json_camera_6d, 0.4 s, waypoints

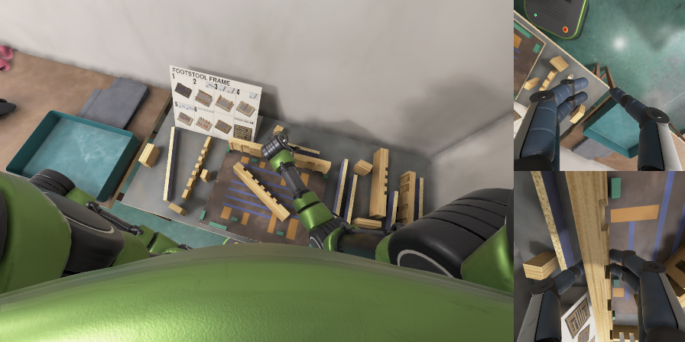R 94 -78 991, 5 29 96, -28 92 -26, 25, tips 0 -21 144, 12 21 147, -12 21 146. L -501 147 656, 0 36 93, -95 30 -11, 33, tips 0 25 145, 12 -24 147, -12 -24 147. Base. Head 0 69. Camera 1778, 0 -36 -93
{"right": {"position": [0.094, -0.078, 0.991], "rotation": [0.958, 0.255, -0.131, -0.281, 0.924, -0.259], "gripper": 0.025, "thumb": [0.000, -0.021, 0.144], "index": [0.012, 0.021, 0.147], "middle": [-0.012, 0.021, 0.146]}, "left": {"position": [-0.501, 0.147, 0.656], "rotation": [0.320, 0.883, -0.344, -0.947, 0.299, -0.115], "gripper": 0.033, "thumb": [0.000, 0.025, 0.145], "index": [0.012, -0.024, 0.147], "middle": [-0.012, -0.024, 0.147]}, "base": [0.000, 0.000, 0.000], "head": [-0.002, 1.201]}

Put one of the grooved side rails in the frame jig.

{"right": {"position": [0.095, -0.075, 0.997], "rotation": [0.957, 0.259, -0.133, -0.290, 0.872, -0.394], "gripper": 0.010, "thumb": [0.000, -0.001, 0.136], "index": [0.012, 0.001, 0.140], "middle": [-0.012, 0.001, 0.139]}, "left": {"position": [-0.500, 0.147, 0.655], "rotation": [0.332, 0.880, -0.339, -0.943, 0.313, -0.112], "gripper": 0.033, "thumb": [0.000, 0.026, 0.146], "index": [0.012, -0.024, 0.147], "middle": [-0.012, -0.024, 0.147]}, "base": [0.000, 0.000, 0.000], "head": [-0.001, 1.200]}
